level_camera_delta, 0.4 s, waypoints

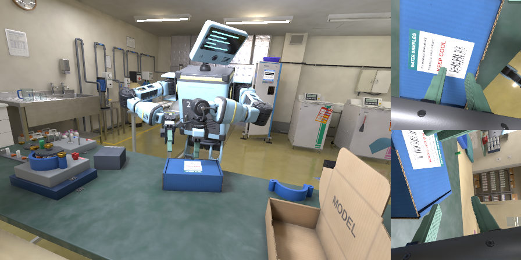R -99 305 813, 16 31 -94, 4 -95 -30, 50. L 24 324 777, -1 100 0, -2 0 100, 31. Base. Camera 449, 2 27 96, 100 -6 0

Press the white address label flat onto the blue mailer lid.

R500501500500500500500 L580458499500500510528 B500500500
